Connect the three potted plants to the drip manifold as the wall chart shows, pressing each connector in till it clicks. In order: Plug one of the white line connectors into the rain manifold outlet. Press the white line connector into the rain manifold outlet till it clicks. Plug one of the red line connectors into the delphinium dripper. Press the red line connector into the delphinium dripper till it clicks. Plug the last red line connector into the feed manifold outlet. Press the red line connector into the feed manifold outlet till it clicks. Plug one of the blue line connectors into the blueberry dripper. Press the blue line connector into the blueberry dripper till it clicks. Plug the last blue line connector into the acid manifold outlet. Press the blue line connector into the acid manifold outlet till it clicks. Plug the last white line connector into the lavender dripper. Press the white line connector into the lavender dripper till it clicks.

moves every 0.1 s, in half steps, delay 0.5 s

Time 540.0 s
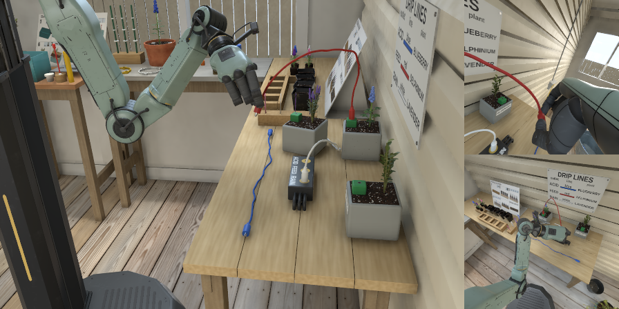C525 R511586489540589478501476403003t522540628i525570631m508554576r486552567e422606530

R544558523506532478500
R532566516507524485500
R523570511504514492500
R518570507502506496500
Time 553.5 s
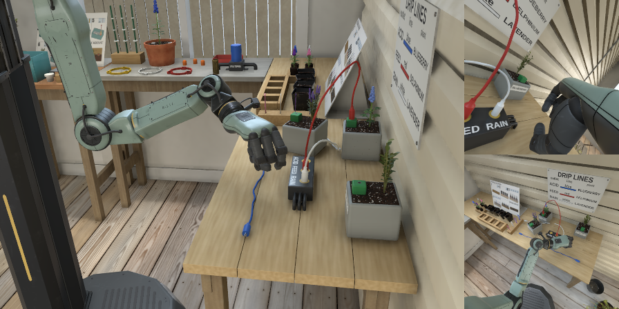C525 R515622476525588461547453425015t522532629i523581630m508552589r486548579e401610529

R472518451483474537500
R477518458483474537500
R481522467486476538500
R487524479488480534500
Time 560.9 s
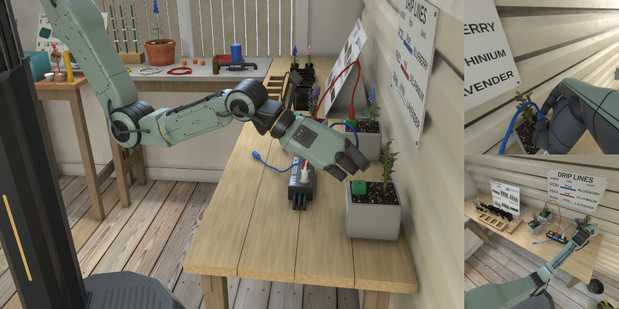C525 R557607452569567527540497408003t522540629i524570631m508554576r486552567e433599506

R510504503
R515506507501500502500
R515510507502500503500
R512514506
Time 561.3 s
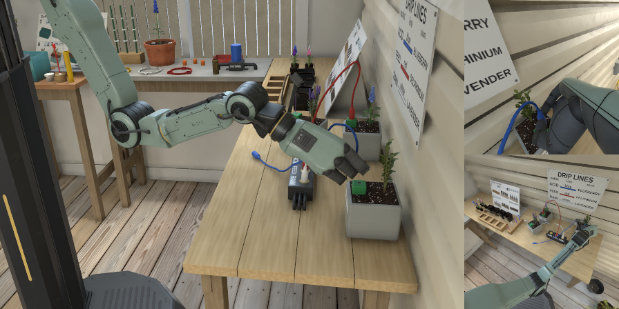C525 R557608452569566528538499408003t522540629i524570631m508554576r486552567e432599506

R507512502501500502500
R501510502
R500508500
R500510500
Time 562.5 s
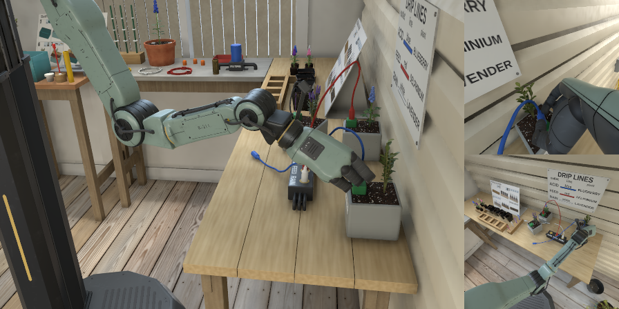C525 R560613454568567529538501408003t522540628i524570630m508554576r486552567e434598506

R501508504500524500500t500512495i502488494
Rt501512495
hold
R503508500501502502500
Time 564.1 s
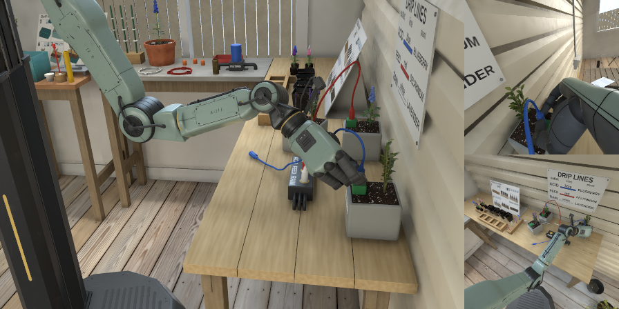C525 R560614453574567499497502400003t522540629i524570631m508554576r486552567e437599514

Rt500501500m500499507r500498506
Rt500501500r500499506
Rm500500507r500499507
Rm500500507r500499506
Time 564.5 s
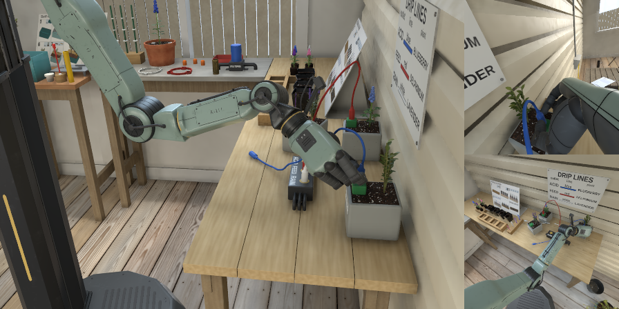C525 R560614454574567499498502400006t523538629i524572631m508554576r486552567e437599514

Rr500498505
Rm499500504r500499503
hold
R504498499m500500501r500500501
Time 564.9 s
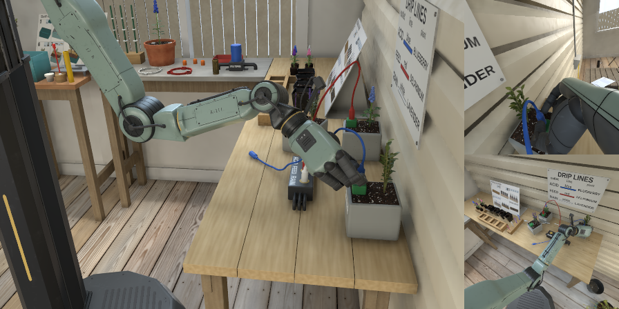C525 R560614454574567499497502400008t523537629i524575631m508553582r486550572e437599514

R507496500t499501500i500498500
R506496501t500504500i501495500
Rt500504500
Rt500499500i500495500
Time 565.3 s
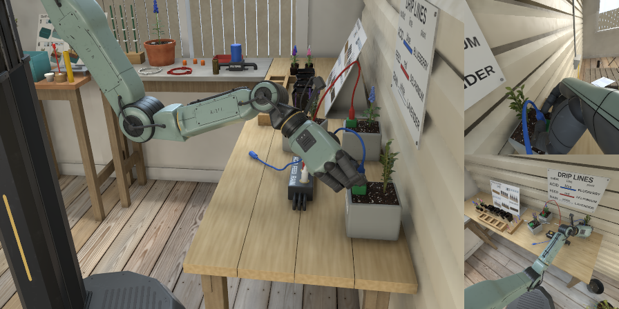C525 R560614453574567499497502400008t523537629i524575631m508552589r486548579e437599514

Rt500502498i500496498
Rt501512494i502489493m500500497r500500497
Rt503521489i504483489m500500496r500500496
Rt503522488i504481487
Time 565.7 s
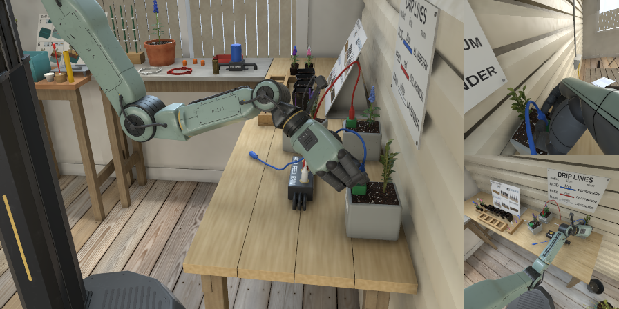C525 R561614454574567499497502400004t522539629i524572631m508552589r486548580e438598514

Rt504523488i505479487m500500496r500500497
Rt503521489i504480488m500500496r500500497
Rt502517492i503484491m500500496r500500497
Rt502513494i503487493m500500496r500501497
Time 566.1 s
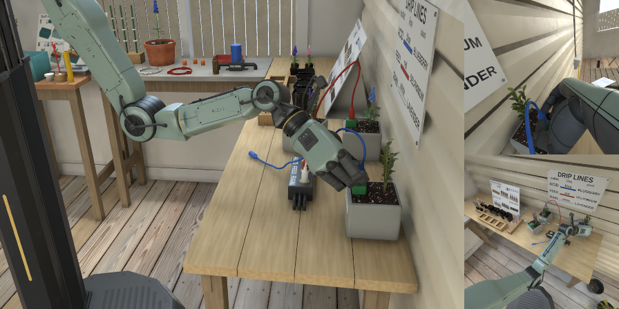C525 R561614453574567499497502400002t522540628i524570630m508552588r486548578e438598514

Rt502511495i501489494m500500496r500501497
Rt502514494i500487492r500501497
Rt503515493i502486491m500500497r500501497
Rm500501497r500501497
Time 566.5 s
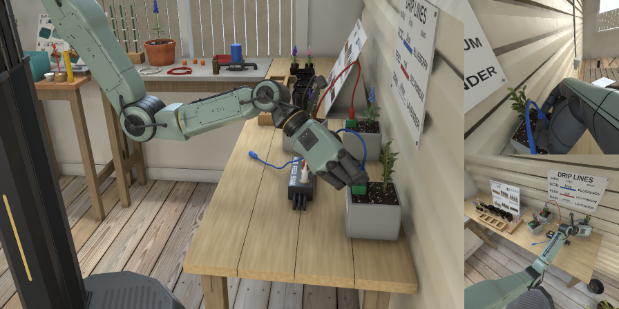C525 R561614453574567499497502400002t522541628i525570631m508553583r486548574e438598514

R500502500r500501498
R500504497t502517491i498485490m500501499r500502499
R499510496500498500500t503519490i498483489
R496512495500494500500t503522489i497482488
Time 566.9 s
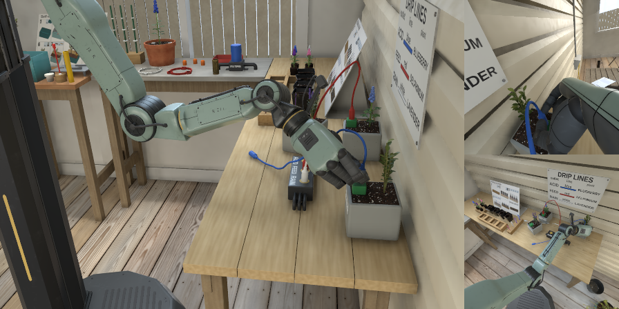C525 R561613453574567499497502400002t522541628i524570631m508553578r486550570e438598514

R495514494498490501500t504522489i497481488
R495516496500484503500t505523488i503479486
R494514499501478502500
R497514500501474502500
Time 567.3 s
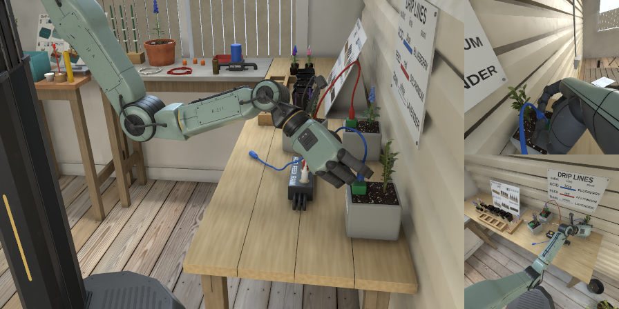C525 R561614454574567500498502400001t523541627i533567630m508554576r486552568e438598514

R497516500501474502500
R496516501501474502500
R497516502501474502500
R498518501501476502500
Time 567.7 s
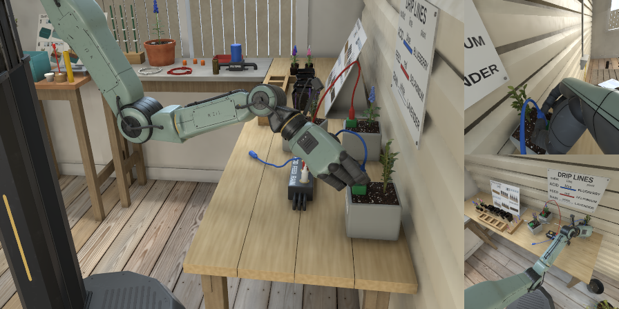C525 R561614453574567506507501400002t524541629i524570631m508554576r486552568e436599513

R497518502501480502500
R498520504501488502500
R498520504501494502500t499523486i504479487
R496520505
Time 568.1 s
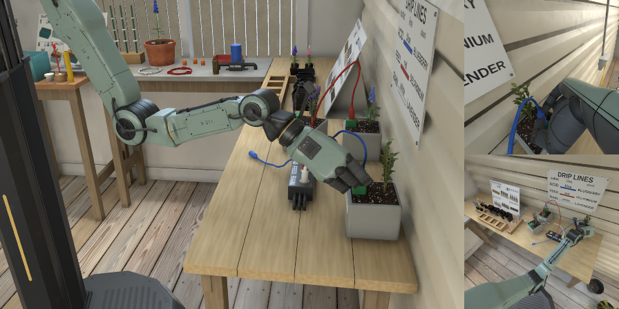C525 R560614453572567520526501404002t526541629i524569630m508554576r486552568e434599509

hold
hold
hold
hold
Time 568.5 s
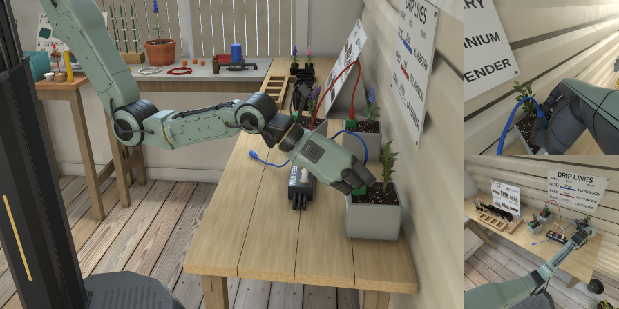C525 R561615453569566528538500407002t527541629i524569630m508554576r486552568e434598506

R498508504
R498500504t498518490i502484491
R500498503t499506497i500494497
Rt501500500i501500500
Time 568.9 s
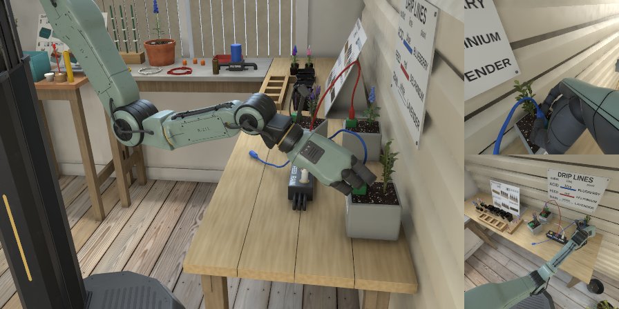C525 R560615453569566529538500408002t527541629i526569630m508554576r486552568e434598506

Rt502499500i501500500
R498502501t502499500i501500500
Rt501499499i500501499
Rt500497499i500503499
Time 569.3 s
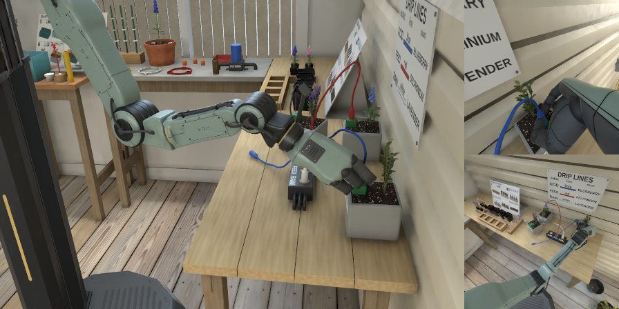C525 R561614454568567529538501408002t525541629i524570631m508554576r486552568e434598506

Rt500497499
hold
Rt498500500i499502500m500499506r500498505
Rt497501501m500498509r500499506
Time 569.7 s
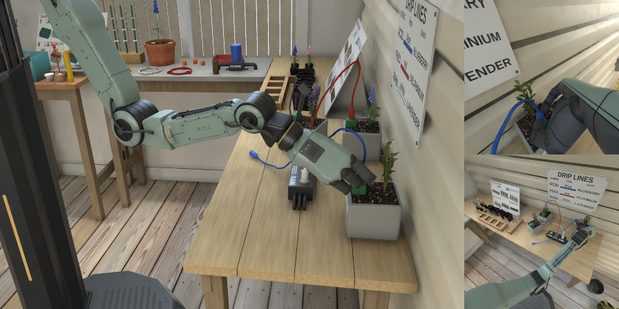C525 R560614454568567529538501408005t526539629i526571631m508554576r486552568e434598506

Ri499501501m500499510r500499506
Rt498501500m500500507r500499506
Rm500501505r500498505
Ri499500500r500498505
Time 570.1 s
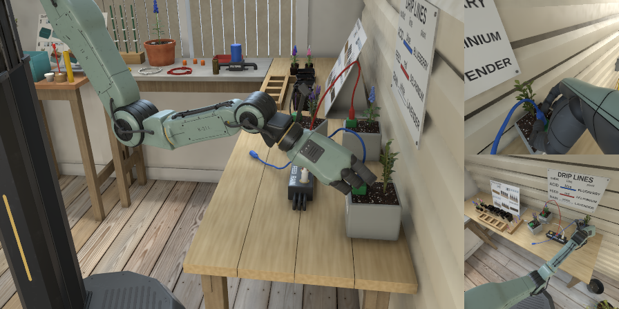C525 R560615454568567529538501408009t526536628i525574630m508554576r486552568e434598506

hold
R504496502
R507492502t499501500i500498500
R506494501t500504500i501495500
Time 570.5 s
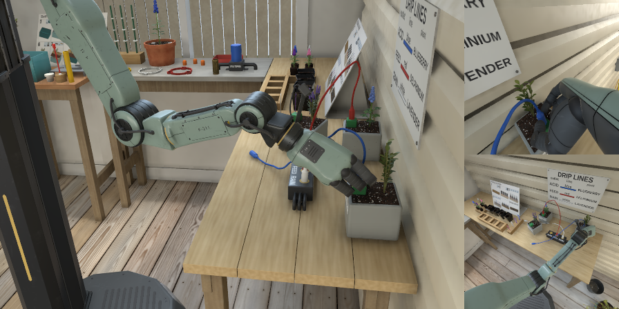C525 R560614454568567529538501408008t523537629i524575631m508552587r487550576e434598506

Rt500504500i501495500
Rt500499500i501495500
Rt500502498i500496498
Rt501512494i502489493m500500497r500500497
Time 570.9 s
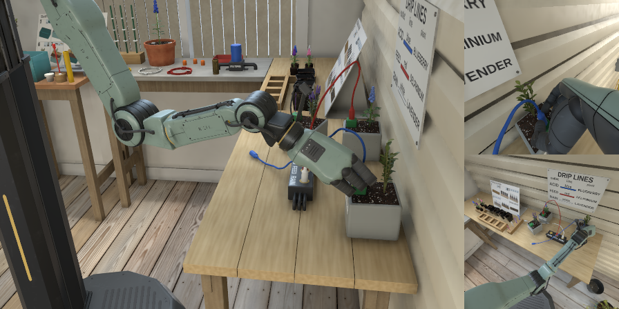C525 R561614454568567529538501408008t523537629i524575631m508553589r487548580e434598506

Rt503521489i504483489m500500496r500500496
Rt503523488i504481488
Ri504480488m500500496r500500496
Rm500500496
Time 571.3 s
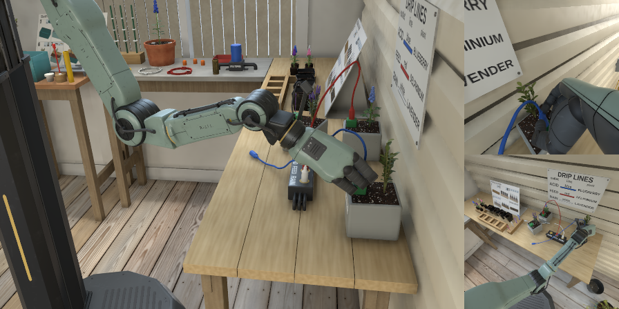C525 R561613454568567529538501408004t522538629i524570631m508553589r487548580e435598506

Rt503522488i504479487m500500496r500500497
Rm500500496r500501497
hold
Rm500500497r500501497
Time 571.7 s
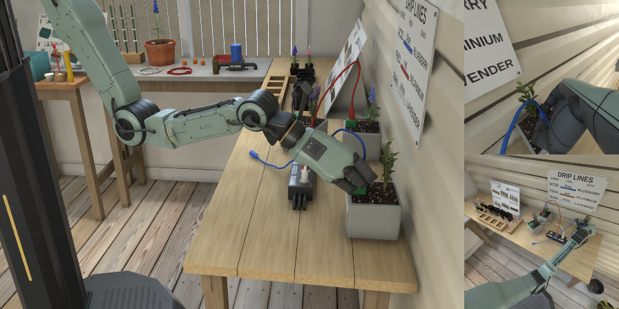C525 R561614454568567529538501408001t523541628i524569630m508553585r487548576e435598506

R499502498m500500497r500501497
R497504500
R496508498500504500500m500501498r500501498
R494510499500508500500
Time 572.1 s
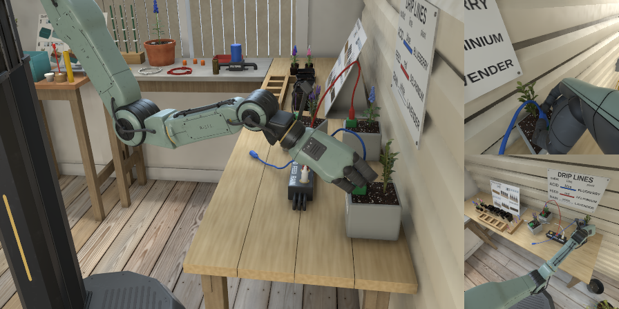C525 R561614454568567529538501408001t523541628i525569630m508553580r486549572e435598506

R496512501501514502500
R496514501501520502500
R497516502500524503500
R497518502500528503500
R498518504500528503500
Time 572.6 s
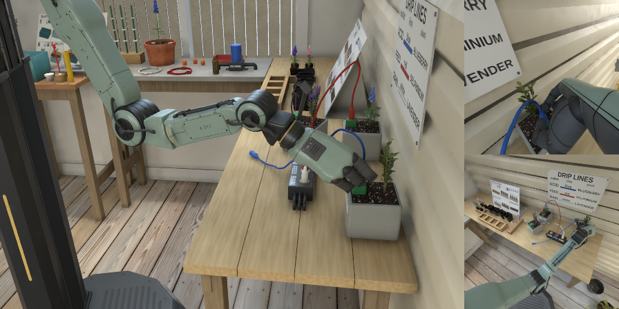C525 R561614454569567529537501407001t523541628i525569630m508553576r486550568e435598506

R498520504501528502500
R497520502502524503500
R497522502501520504500
R498524501500514503500
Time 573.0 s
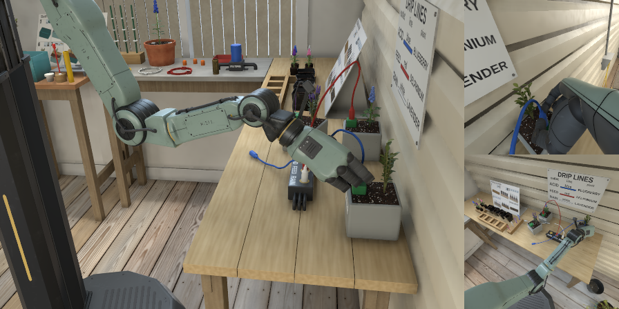C525 R561614454572566519524501403002t524541628i525569630m508554576r486551568e435599509

hold
R498518501501502502500
hold
hold
